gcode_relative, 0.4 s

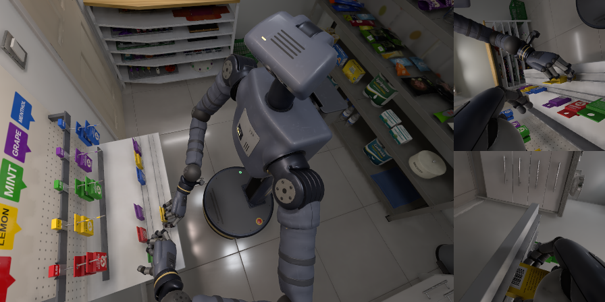R 461 97 35, 85 4 -53, -5 100 -1, 48, tips 15 15 124, 24 78 125, 7 77 125, -10 40 62, -21 39 56. L 498 237 238, 68 -36 -64, 58 80 17, 75, tips 15 -2 125, 24 -92 126, 7 -92 126, -10 -40 66, -21 -39 60. Base. Camera 346 311 948, -23 -42 -88, -94 31 9

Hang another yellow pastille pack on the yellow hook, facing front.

T1 G91 G1 X-21.9 Y-13.8 Z66.6 A-8.3 B2.2 C2.3 S32.5
T1 M100 (ring) 0.1 0.4 -3.0
T1 M100 (little) 0.1 0.5 -2.7
T2 G91 G1 X-11.1 Y-30.8 Z-4.0 A2.9 B-5.0 C-15.1 S75.5
